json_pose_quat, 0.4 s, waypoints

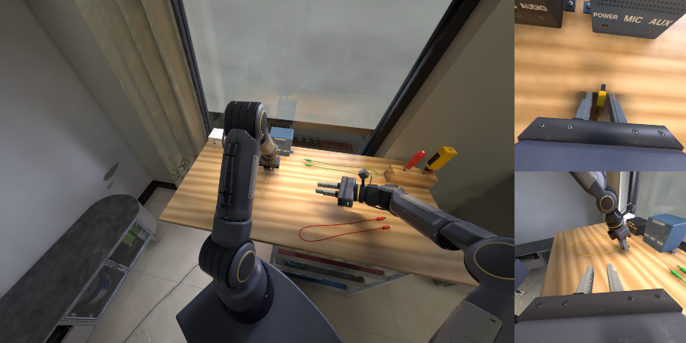R 490 185 149, -32 88 -34, 94 34 -1, 24. L 510 479 18, 31 22 -93, 58 -81 0, 29. Base. Camera 28 59 703, 46 49 -75, 73 -69 0
{"right": {"position": [0.490, 0.185, 0.149], "rotation": [0.470, -0.473, -0.668, -0.329], "gripper": 0.024}, "left": {"position": [0.510, 0.479, 0.018], "rotation": [0.057, -0.935, -0.299, -0.183], "gripper": 0.029}, "base": [0.000, 0.000, 0.000]}

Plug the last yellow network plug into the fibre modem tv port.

{"left": {"position": [0.510, 0.478, 0.017], "gripper": 0.000}}
